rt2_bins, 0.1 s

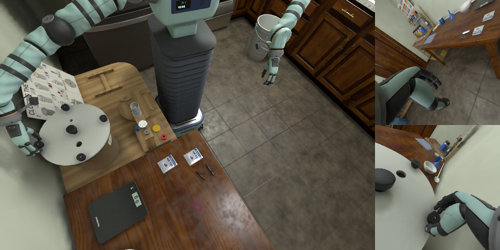R 404 -735 237, 0 0 -100, 100 -7 0, 37, tips 12 14 105, 18 64 105, 4 64 105. L 411 288 223, 0 0 -100, -97 26 0, 32, tips 13 -17 104, 17 -61 105, 3 -62 105. Base. Camera 788 -346 868, -38 23 -90, 38 92 7

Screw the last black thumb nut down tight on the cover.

0 128 128 128 128 128 128 166 128 130 128 128 126 128 128 126 128 128 128 128 128 128 128 151 128 128 128 128 128 128 128 128 128 128 128 128
